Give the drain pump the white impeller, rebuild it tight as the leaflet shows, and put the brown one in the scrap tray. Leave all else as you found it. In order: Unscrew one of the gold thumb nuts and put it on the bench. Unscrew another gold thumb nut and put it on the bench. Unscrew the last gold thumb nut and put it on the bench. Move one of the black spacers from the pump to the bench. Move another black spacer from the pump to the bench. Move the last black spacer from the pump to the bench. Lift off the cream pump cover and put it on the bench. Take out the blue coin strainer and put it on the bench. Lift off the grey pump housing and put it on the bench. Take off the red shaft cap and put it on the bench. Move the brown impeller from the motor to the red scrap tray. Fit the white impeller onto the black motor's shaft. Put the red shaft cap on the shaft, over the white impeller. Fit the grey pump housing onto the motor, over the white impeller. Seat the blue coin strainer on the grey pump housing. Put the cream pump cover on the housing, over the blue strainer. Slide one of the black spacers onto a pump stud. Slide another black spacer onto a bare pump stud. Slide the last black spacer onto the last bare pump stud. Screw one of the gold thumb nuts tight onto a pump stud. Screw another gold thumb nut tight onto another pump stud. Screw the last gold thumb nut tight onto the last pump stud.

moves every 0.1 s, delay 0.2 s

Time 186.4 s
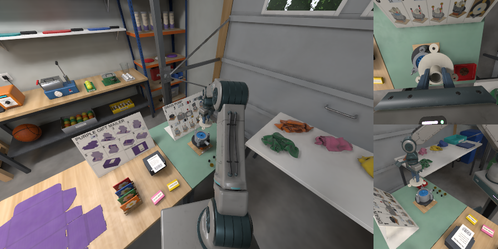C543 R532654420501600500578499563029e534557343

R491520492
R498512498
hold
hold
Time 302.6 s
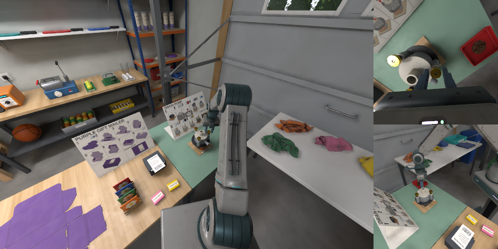C543 R541673414501600501599499515034e538560345

R500500500500437500500
R500500500500437500500
R500500500500436499500
R500500500500436499500
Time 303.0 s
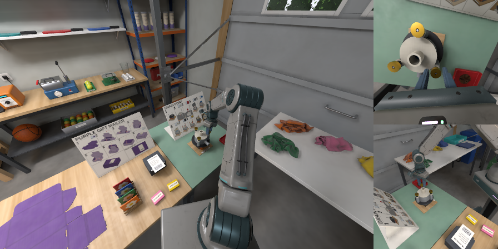C543 R541673414500600501550499587034e547561345

R500500500500436500500
R500500500500437500500
R501500500500437500500
R500499500500442500500
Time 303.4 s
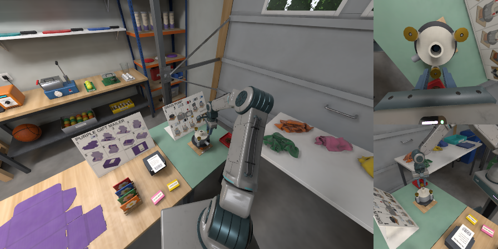C543 R541673414500600501463500593034e556563344

R500500500500463500500
R500500500501486500466
hold
hold
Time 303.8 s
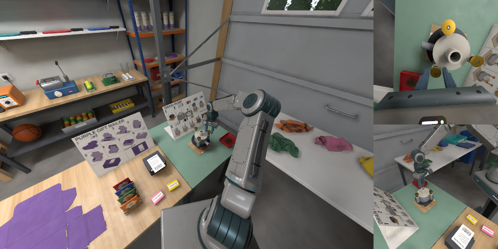C543 R541673414501600500414500551034e563567344

hold
R500500499500506500500e501501500
R500500499500527500500
R499500499500549500500
